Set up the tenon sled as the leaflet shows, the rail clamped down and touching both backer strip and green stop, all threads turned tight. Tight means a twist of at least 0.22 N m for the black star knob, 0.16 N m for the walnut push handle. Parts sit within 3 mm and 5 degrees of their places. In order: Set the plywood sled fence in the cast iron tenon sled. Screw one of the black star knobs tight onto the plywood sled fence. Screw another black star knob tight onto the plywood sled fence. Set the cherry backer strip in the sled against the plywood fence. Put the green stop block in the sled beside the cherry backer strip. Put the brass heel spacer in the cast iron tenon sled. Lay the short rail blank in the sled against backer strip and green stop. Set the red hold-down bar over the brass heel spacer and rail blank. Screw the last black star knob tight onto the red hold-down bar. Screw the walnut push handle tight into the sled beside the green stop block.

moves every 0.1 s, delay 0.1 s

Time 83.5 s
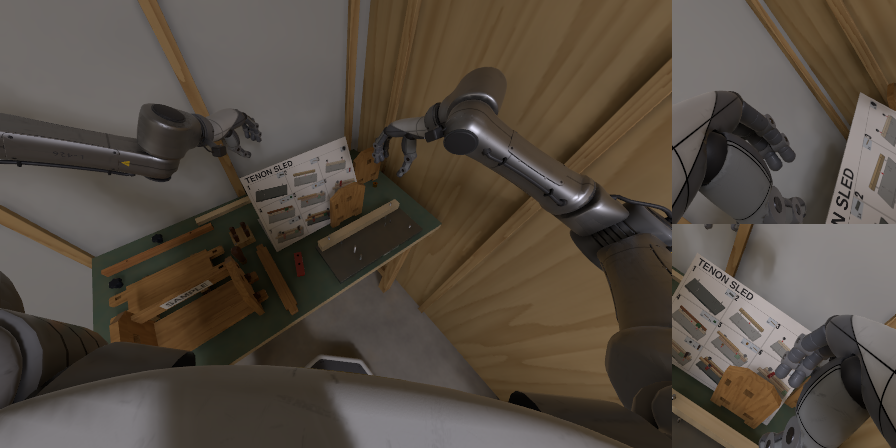C554 R530595368489599498438494578055t513515634i525587635m506587636r488587631e617580300 L435595388515591538467541415035t514475634i524423635m507423635r489423631e359522295 E506553

E514500
E541500
E575501
E605501
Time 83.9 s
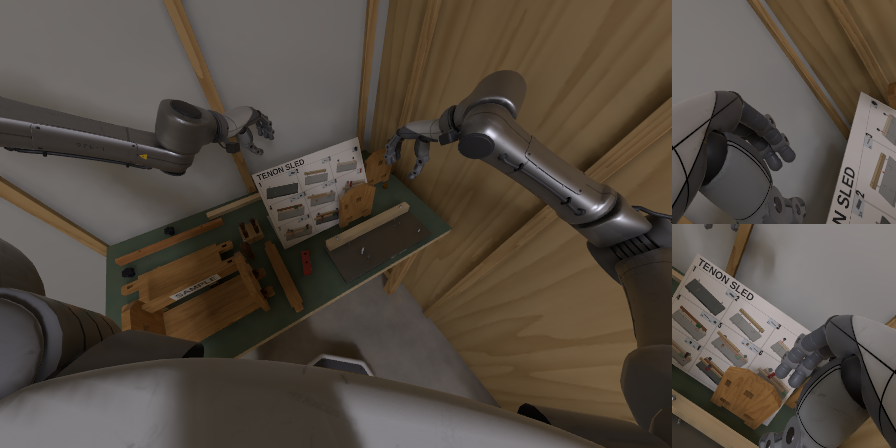C554 R548595362489599500449494586055t513515634i525587635m506587636r488587631e625580283 L457595395520591536456541420035t514475634i524423635m507423635r489423631e369522313 E514553

E621501
E621501
E603501
E570500
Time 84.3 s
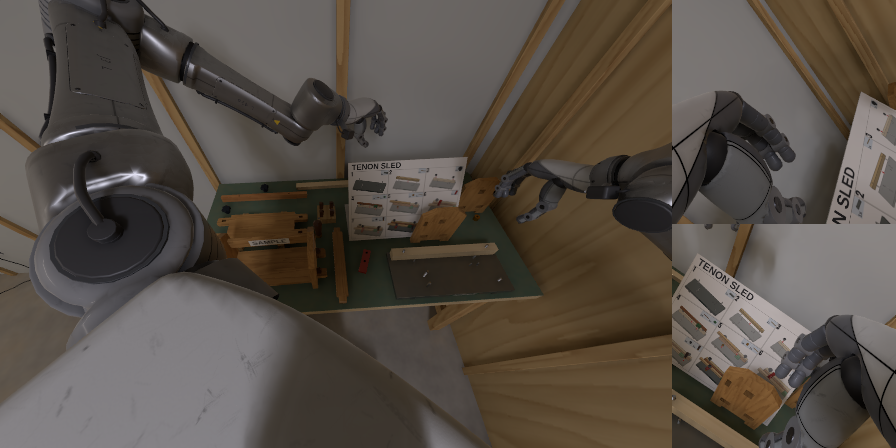C554 R604595321490599505496495600055t513515634i525587635m506587636r488587631e634580214 L540595393534591522423541451035t514475634i524423635m507423635r489423631e423522363 E542554

hold
hold
hold
hold
